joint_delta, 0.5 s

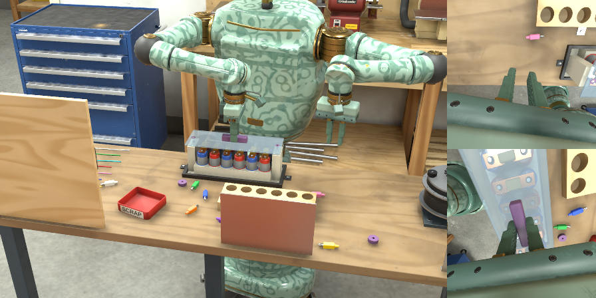R joints 100 10 -97 107 -119 100 -36, 371 19 133, 0 0 -100, 98 21 0, 18. L joints 95 78 -83 132 132 -115 -88, 348 326 175, 0 0 -100, 0 -100 0, 21. Torso joints 341. Base. Camera 1737 624 917, -79 -37 -49, -42 91 -1

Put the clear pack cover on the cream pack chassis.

R490499491499491490506482 B500500500
